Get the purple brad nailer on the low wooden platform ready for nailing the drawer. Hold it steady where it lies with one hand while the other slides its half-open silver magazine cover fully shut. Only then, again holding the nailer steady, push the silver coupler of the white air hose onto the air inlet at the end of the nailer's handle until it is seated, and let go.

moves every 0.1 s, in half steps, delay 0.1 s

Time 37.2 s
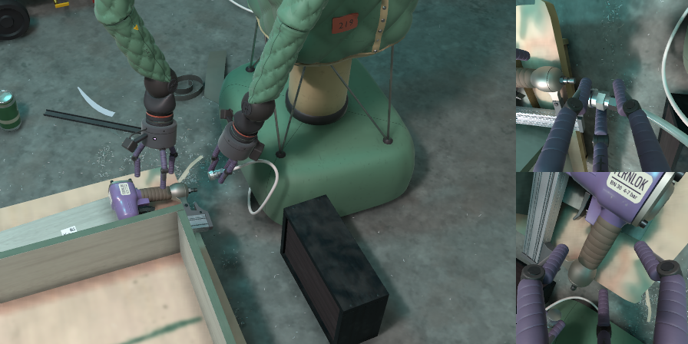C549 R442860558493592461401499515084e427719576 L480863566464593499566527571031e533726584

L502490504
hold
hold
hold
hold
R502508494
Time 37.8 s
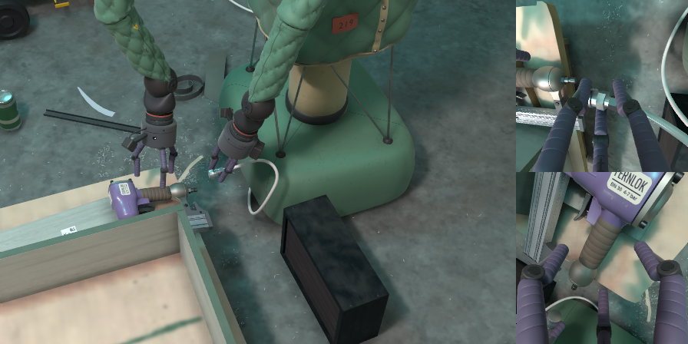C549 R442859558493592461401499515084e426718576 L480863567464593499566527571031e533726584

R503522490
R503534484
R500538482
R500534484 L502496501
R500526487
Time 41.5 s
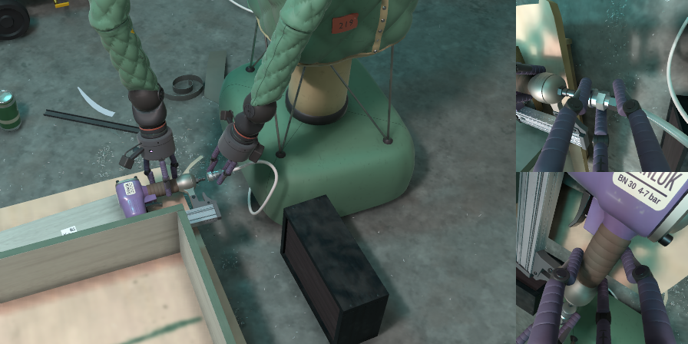C549 R447864556515594469403520516050e427720573 L478864565460592498564530571031e535729585

L478496495499500502500
L481496494
L484496497
R503492503 L487496497
R505492504498500499500 L488494495
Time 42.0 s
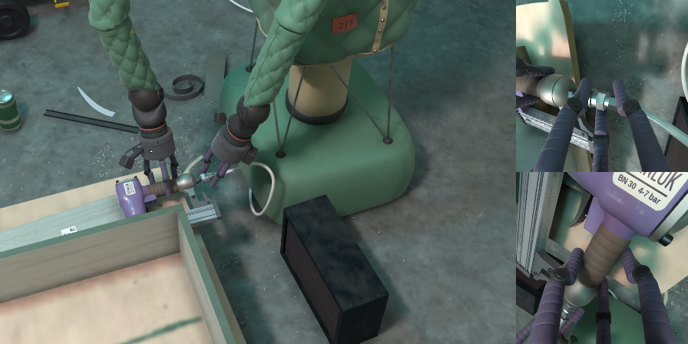C549 R447864556515594469403520516050e427720573 L474864564460592497564530571031e532730586

R510494506498498499500 L491494495499500502500
R516494509500498497500 L491492495
R524494512498496496500 L488490490499498502500
R531494516500494494500 L485486487497498503500
R538494520 L482486484
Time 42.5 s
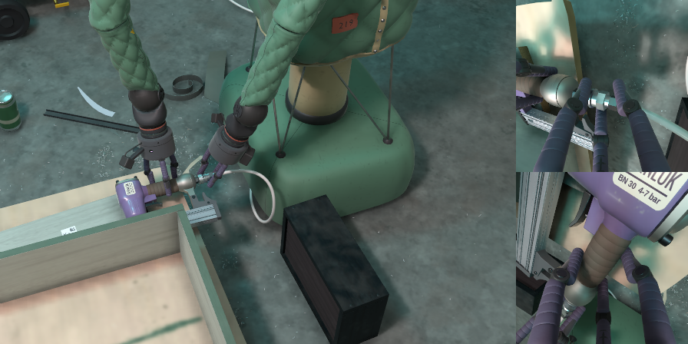C549 R447864556514594470403520515050e427720573 L473864564460592498564530571031e532731587

R544496522501492493500 L480484480496498505500
R547496525 L478482479
R549496526 L480482478
hold
hold
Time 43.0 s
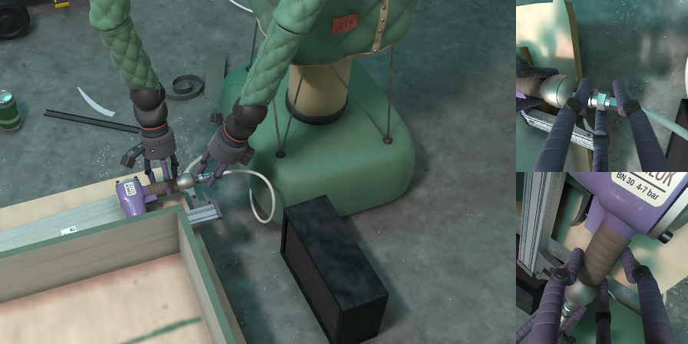C549 R448864556514594469403519514049e427720574 L473864564460592498564529571031e532731587

L478482476
hold
hold
hold
R536498520502494494500 L483484483497498503500
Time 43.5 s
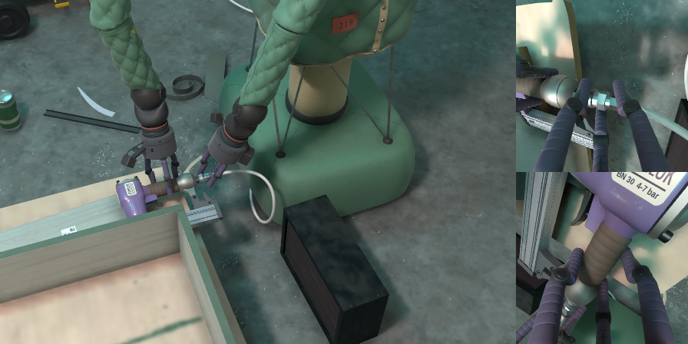C549 R448864556514594469403519514049e427720574 L473864564460592498564529572031e532731587

R527498515500496497500 L488488490
R513498509500498500500 L495490496499500502500
R503496503499500502500 L502492501
R496496499499502502500 L503494503
R493496496 L503496505500500500500e508506512
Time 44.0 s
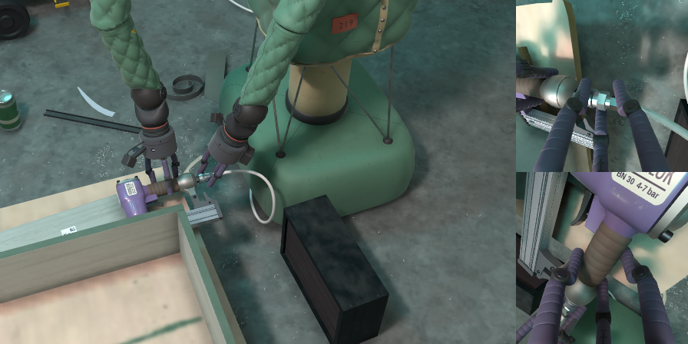C549 R448864556514594468403519514049e427720574 L473864564460592498563529572031e532731587

R491496495 L503496505
hold
R491496495497504503500
L505496504500502500500
hold
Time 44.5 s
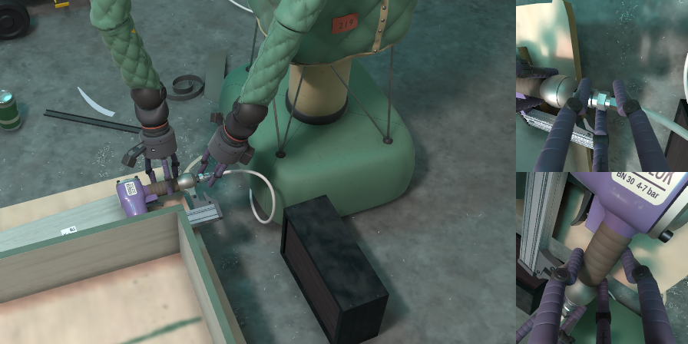C549 R448864556514594468403519514049e427720574 L473864564460592498563529572031e533732589

hold
hold
R494496498499502502500 L502494504500500500500
R498496499499500502500 L500494503500500500523
R500496500
hold
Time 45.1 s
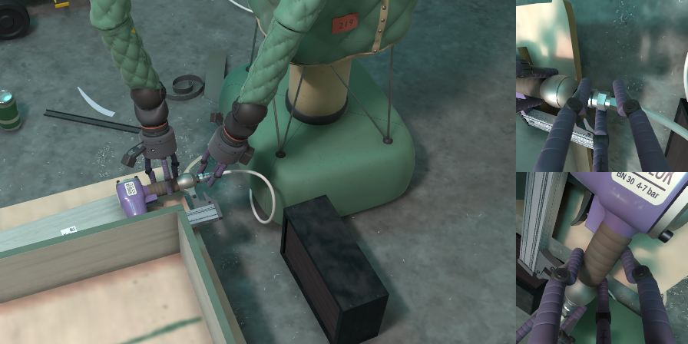C549 R448864556514594468403519514049e427720574 L473864564460592498564529571032e533732589

hold
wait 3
L502496501
L502494501
L506488502
L510476503
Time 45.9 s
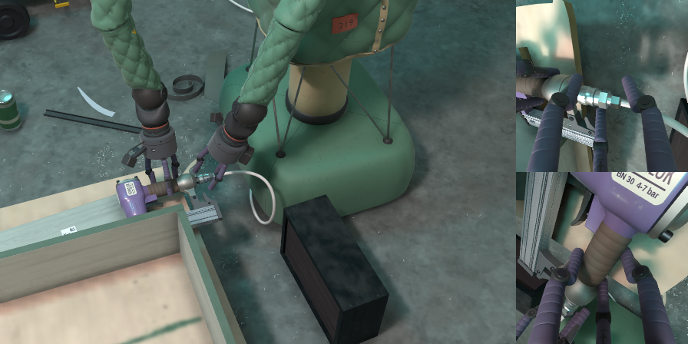C549 R448864556513594468403518514049e427720574 L473864564460592498564529571054e533731588

L517460501
R500494500 L523444501
R496498499499502502500 L535430506
R490502497498504506500 L543420511
R485506496495504512500 L554410514
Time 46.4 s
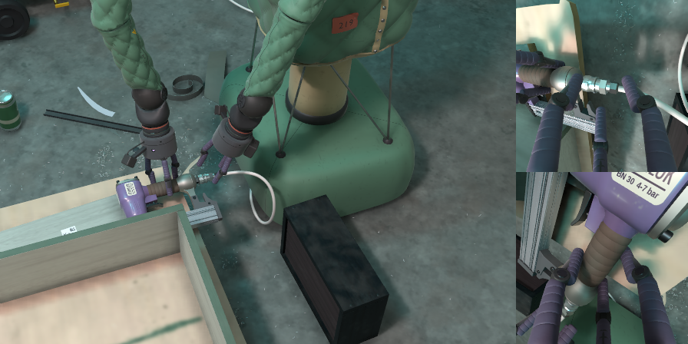C549 R447864556512594467403517514049e428721574 L477855564460592498564529571054e537720587

R483508496494504516500 L560408516500500500500
R481508494493502520500 L554420517
R481508494495502522500 L542440515
R480508496495502522500 L525464511
R481506497497502519535
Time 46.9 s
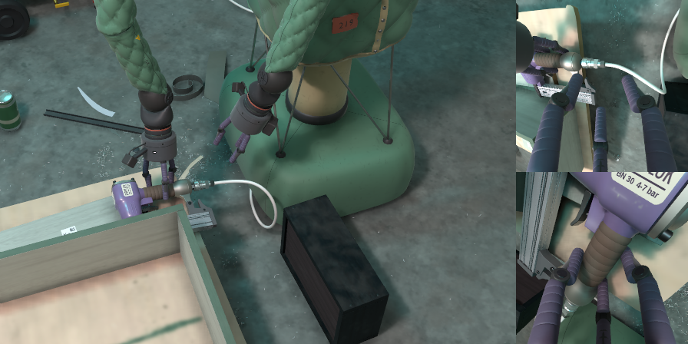C549 R445867555500592462401506514049e429725575 L487839567460592498563530571054e545705589

R486502498500504513500
hold
L502496501
hold
hold
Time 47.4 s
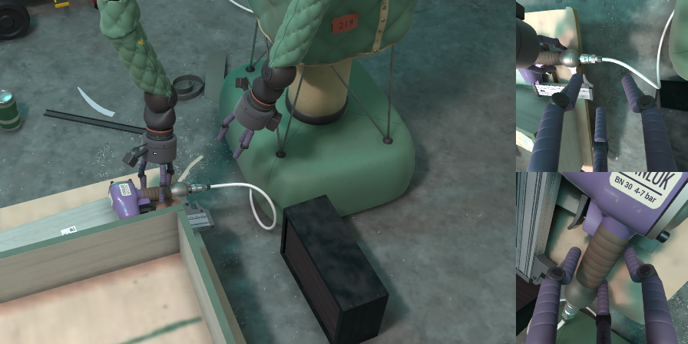C549 R442868554494592461401500515072e430726574 L488838567460592498564529571054e545704588

hold
hold
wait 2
R500494503
R502484507
R502470513
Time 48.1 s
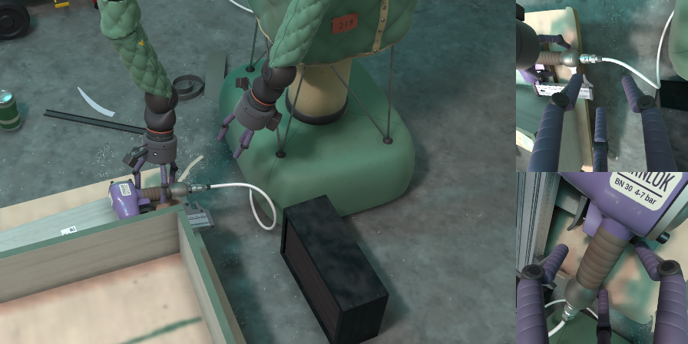C549 R442868554493592461401500516085e430726574 L488838567460592498564529571054e545704588

R504448520
R505426528
R505402531e469418508
R507390532
R505398525
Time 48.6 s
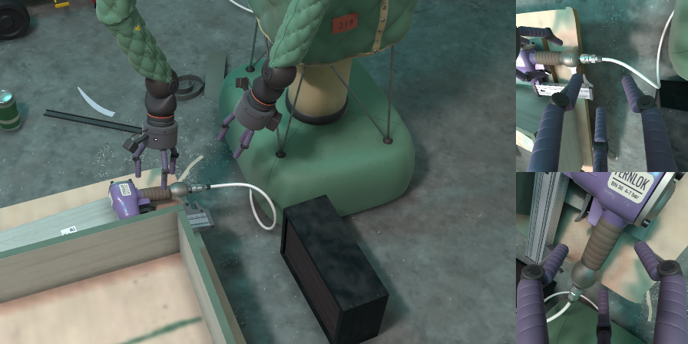C549 R443855559493592461401499516085e426712576 L488838567460592498564529571054e545704588

R504418520
R502448513
hold
hold
hold
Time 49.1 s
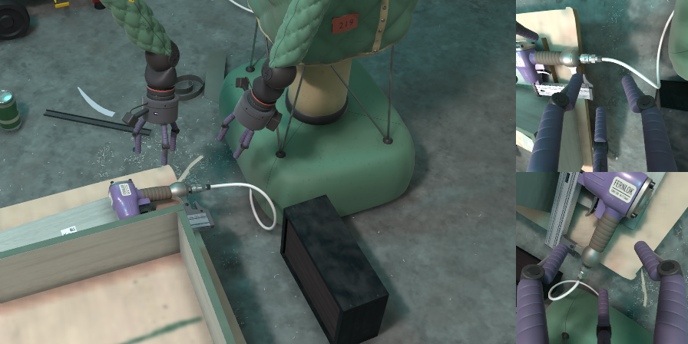C549 R444842562493592461401499516085e424703577 L488838567460592498564529571054e545704588

hold
hold
hold
hold
hold
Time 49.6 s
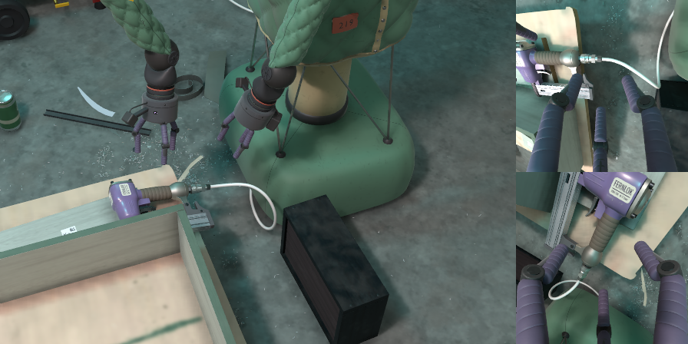C549 R444842562493592461401500516085e424703577 L488838567460592498564529571054e545704588

hold
hold
hold
hold
hold
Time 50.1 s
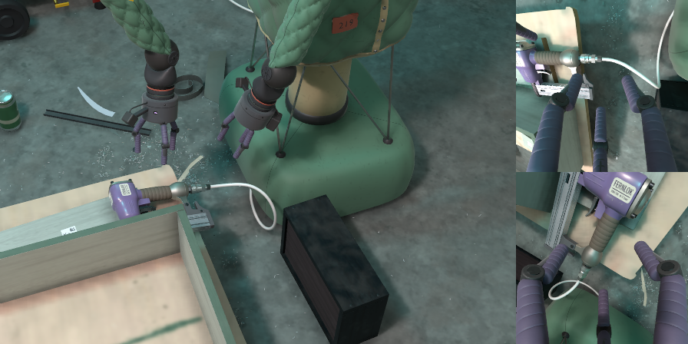C549 R444842562493592461401500516085e424703577 L488838567460592498564529571054e545704588

done
